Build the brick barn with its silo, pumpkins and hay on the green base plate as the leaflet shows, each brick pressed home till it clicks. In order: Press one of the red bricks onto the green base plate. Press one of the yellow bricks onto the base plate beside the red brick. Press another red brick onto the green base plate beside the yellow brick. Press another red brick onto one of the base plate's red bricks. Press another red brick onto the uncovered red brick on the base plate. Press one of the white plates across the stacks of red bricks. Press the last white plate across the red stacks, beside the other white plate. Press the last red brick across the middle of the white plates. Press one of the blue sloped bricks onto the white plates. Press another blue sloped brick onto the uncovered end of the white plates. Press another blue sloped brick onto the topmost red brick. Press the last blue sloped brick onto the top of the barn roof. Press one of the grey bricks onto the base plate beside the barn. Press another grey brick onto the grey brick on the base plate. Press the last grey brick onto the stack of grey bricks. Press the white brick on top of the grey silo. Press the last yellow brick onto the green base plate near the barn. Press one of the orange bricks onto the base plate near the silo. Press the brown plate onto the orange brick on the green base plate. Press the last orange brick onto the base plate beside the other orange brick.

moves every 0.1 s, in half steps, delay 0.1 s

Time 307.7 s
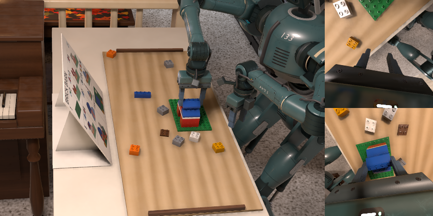C537 R552780633500600500401500484063e547709706 L592783615500600500572500569048e636727554

R496506504
R497502500
R500502494
R504502496
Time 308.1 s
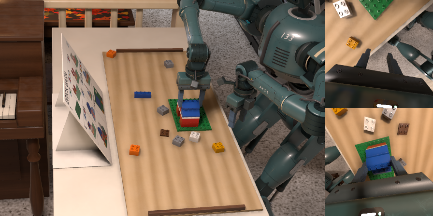C537 R551781633500600500401500484063e547710707 L592783615500600500572500569048e636727554

R507502502
R503502506
R497502506
R497504500
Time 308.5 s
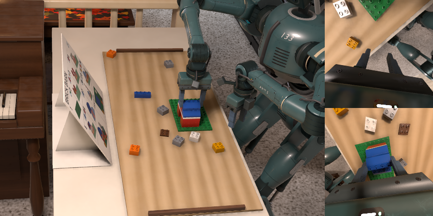C537 R552781633500600500401500484063e547710707 L592783615500600500572500569048e636727554

R500506494
R500518494
R500532500
R499534501
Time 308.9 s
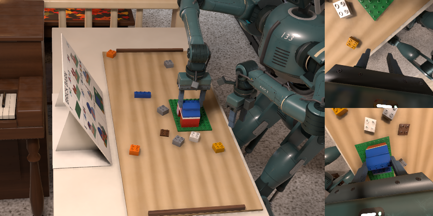C537 R552781633500600500401500484063e547710706 L592782615500600500572500569048e636727554

hold
hold
R500514500
R500504500500500500511
R500500500
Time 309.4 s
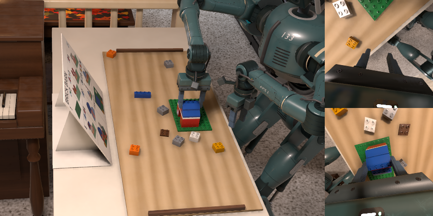C537 R552782633500600500401500484063e547711706 L592783615500600500572500569048e636727554

hold
hold
R500496500
R500478500
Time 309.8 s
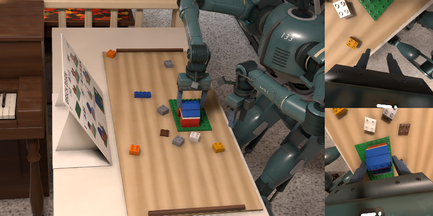C537 R552782633500600500401500484074e547711706 L592782615500600500572500569048e636727554

R496458504
R473450524500502500500
R446456547500504500500 L500500500
R422480569500504500500
